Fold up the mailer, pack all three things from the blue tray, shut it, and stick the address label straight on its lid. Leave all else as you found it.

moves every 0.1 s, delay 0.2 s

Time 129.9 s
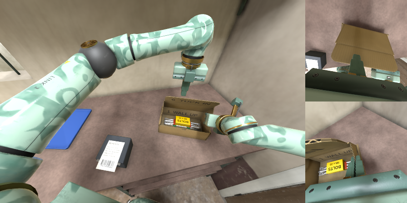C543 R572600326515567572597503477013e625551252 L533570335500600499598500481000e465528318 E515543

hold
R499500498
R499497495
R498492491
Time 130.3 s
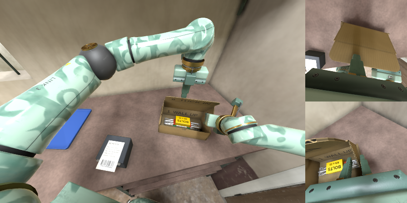C543 R572600326515568572597503476024e625550253 L533571334500600500598500482000e464528318 E515543

R497485483499500500500
R499481477498501500500 L499500498
R513486481494501501500 L499502496
R528494488489500502500 L499505493
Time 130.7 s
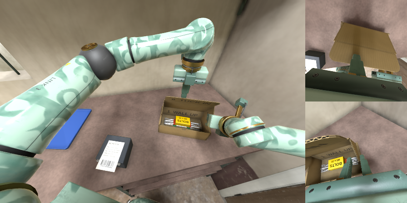C543 R571596320515569571597503476024e626549251 L533571334500600500598500482000e464528318 E515543

R536501496487498502500 L498510485
R537504502487496501491 L496516479
R528506510491491500500 L495520477
R518506518495485499489 L495522477
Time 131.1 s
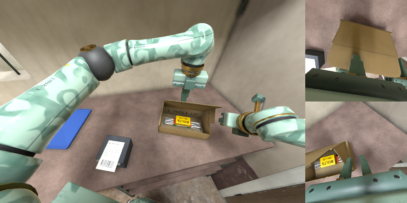C543 R583594317512579560597502477024e632544241 L532574329500600500598500482000e462529319 E515543

R514506521497482498500 L495523479
R512506522498482498494 L495525481
R509507521498482498500 L496526483e497518502
R506506521498482497500e496499512 L497527484e499520501
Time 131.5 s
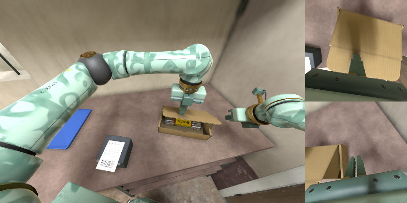C543 R592597324501584554600499499000e633544237 L531584320500600500598500482000e459534320 E515543

R498505521498481497500 L497528486e500520500
R491504521498481498500 L497529488e499520500
R487504521497482498500 L498530490e499521499
R486504521497482497500 L499529493e500521498
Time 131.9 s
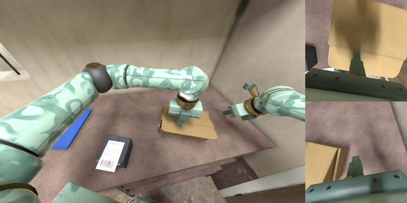C543 R593600334489586550596497527000e631544242 L530597314500600500598500482000e458542320 E515543

R485503521498481497500 L499522495e500516498
R485504520498482498500 L499515497e500512499
R484503520498482498500 L499507498
R483504518498482498500
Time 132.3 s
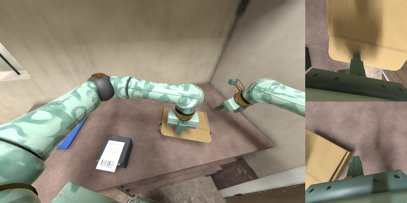C543 R587602344479588542585495553000e625545253 L529608311500600500598500482000e458550320 E515543

R480504513498482498500
R477504508498481498500
R476505507498482497500
R475505507497482497500 L500500500
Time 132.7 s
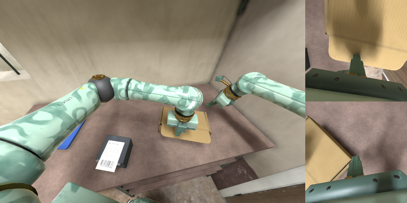C543 R579604351471590531567496574000e617548264 L529609311500600500598500482000e458552320 E515543

R475505507497482498500
R475505507498482498500
R475505506498482498500
R476504506498483498500
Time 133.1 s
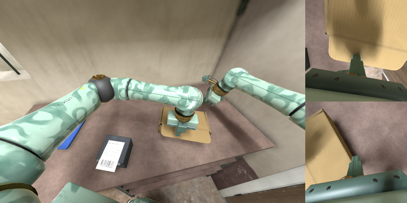C543 R568606354467593519544498590000e606550274 L529609311500600500598500482000e458552320 E515543

R481503505498486498500
R486502504498490499500
R492501502499495499500
hold
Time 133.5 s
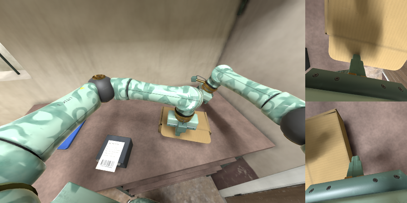C543 R559608357466594507521500598000e593551282 L529609311500600500598500482000e458552320 E515543

hold
hold
hold
hold
R500500500
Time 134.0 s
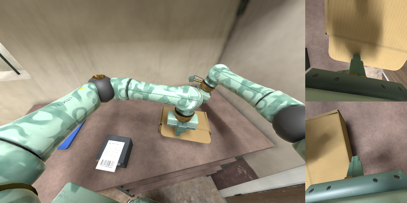C543 R558608357467594506519500598000e589551283 L529609311500600500598500482000e458552320 E515543

hold
R500500500
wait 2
R495509498501499500500
R490519497
R489522497500499500500 L500501500
R491518496 L500503500
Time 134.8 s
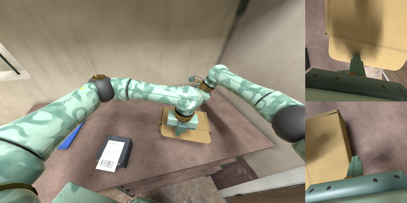C543 R557610357467594506518500598000e589552283 L529609311500600500598500482000e458552320 E515543

R495511495 L501507501
R498504495 L501510503500499500500
L501511504
L501511505
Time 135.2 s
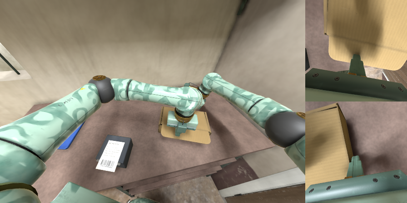C543 R553618355466594506517500599000e588556283 L529610312500600500598500482000e458553320 E515543

L501512507
R500500500 L502514508
L501517506
L500520501
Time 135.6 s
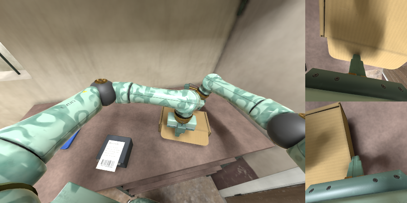C543 R553618355467594506517500598000e589557283 L530615314500600499598500482000e459556319 E515543

L499525495
L499526496
L498521498
L498514501
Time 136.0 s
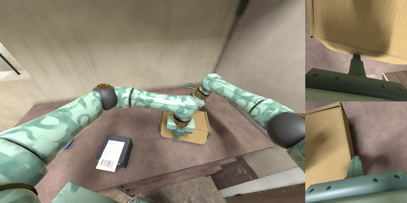C543 R553618355467594506517499598000e589557283 L530622313500600499598500482000e459560318 E515543

L499507502
hold
hold
hold
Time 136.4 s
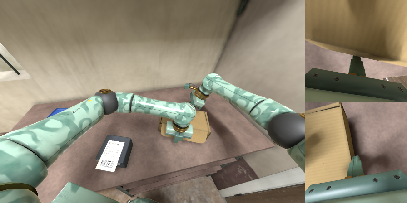C543 R554618355467594506517499598000e589557282 L529628312500600499598500482000e459564317 E515543

L499495502501501500500
L499489502501503500500
L499482503
L499478503
L500476503
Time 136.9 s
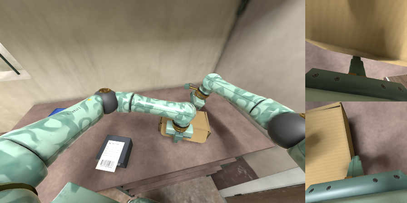C543 R554618355467594506517500598000e589557282 L529626312500600499598500480000e458563317 E515543

L501476503e500487503
L501478505
L502480507
L503485513
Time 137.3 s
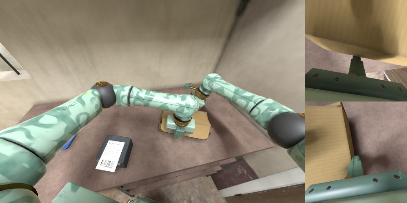C543 R554618355467594507518499598000e589557282 L529617313500600500598500480000e458557319 E515543

L504491517
L504496520
L504499519
L503503514
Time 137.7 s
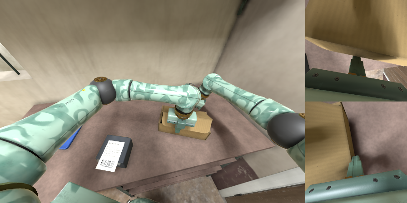C543 R554618355467594506518499598000e589557282 L530611317500600499598500480000e459553319 E515543

L502505508
L501505504
L500503501
hold
